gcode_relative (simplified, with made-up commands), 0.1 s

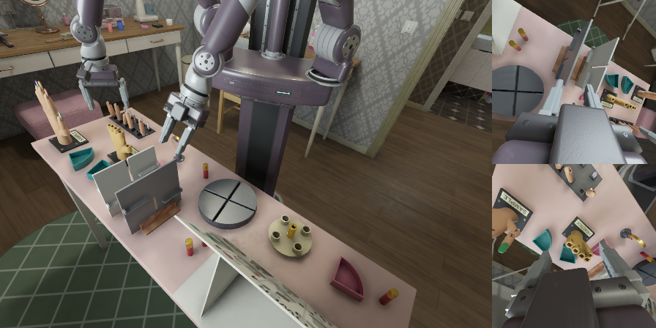R 261 -482 200, 0 0 -100, -46 89 0, 94. L 415 -177 228, 36 -33 -88, -21 -94 27, 42. Base. Camera 871 96 618, -74 -12 -66, -24 97 9

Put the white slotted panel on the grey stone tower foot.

T2 G91 G1 X3.4 Y-20.1 Z-2.9 A2.6 B-1.3 C-2.3 S42.2
